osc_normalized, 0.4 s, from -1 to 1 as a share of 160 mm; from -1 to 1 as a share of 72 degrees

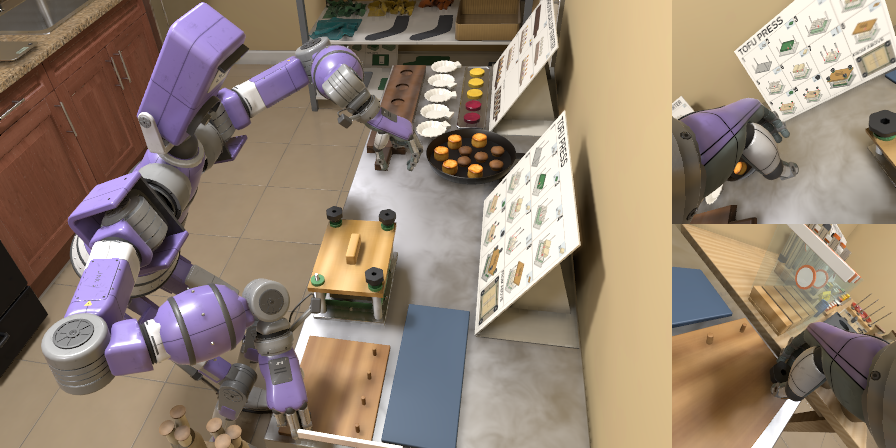R 451 -415 31, 0 0 -100, 41 -91 0, 30, tips 15 23 125, 24 68 126, 6 69 125, -10 40 65. L 539 158 167, 0 0 -100, -98 -18 0, 42, tips 15 -18 125, 23 -76 125, 6 -75 126, -10 -40 66. Base. Camera 728 -914 936, -24 72 -65, 97 23 -10

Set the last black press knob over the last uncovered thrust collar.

[0.002, 0.020, 0.045, 0.000, 0.000, 0.003, 0.69, -0.004, -0.006, 0.005, 0.000, 0.000, 0.000, 0.000, -0.007, -0.002, 0.000, 0.000, -0.017, 0.000, 0.000, 0.000, 0.000, 0.000, 0.000, 0.11, 0.000, 0.000, 0.000, 0.000, 0.000, 0.000, 0.000, 0.000, 0.000, 0.000, 0.000, 0.000, 0.000, 0.000, 0.000]
